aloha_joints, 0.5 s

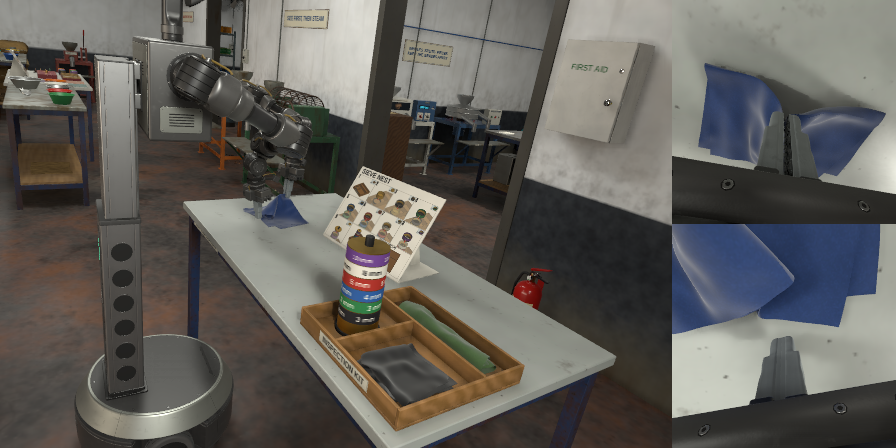R joints 64 -8 -107 86 -72 -33 162, 382 64 33, 15 6 -99, 37 -93 0, 0. L joints 75 17 -100 72 -74 -4 -15, 535 158 83, -10 -3 -99, 34 -94 0, 4. Torso joints 858. Base. Camera -228 -1581 654, 47 81 -34, 88 -46 12
[1.309, 0.293, -1.746, 1.263, -1.287, -0.061, -0.255, 0.03, 1.123, -0.147, -1.867, 1.503, -1.255, -0.581, 2.827, 0.00, 0.858, 0.000, 0.000, 0.000]

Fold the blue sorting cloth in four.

[1.309, 0.293, -1.747, 1.263, -1.287, -0.061, -0.255, 0.00, 1.138, -0.041, -1.877, 1.571, -1.197, -0.618, 2.735, 0.00, 0.858, 0.000, 0.000, 0.000]
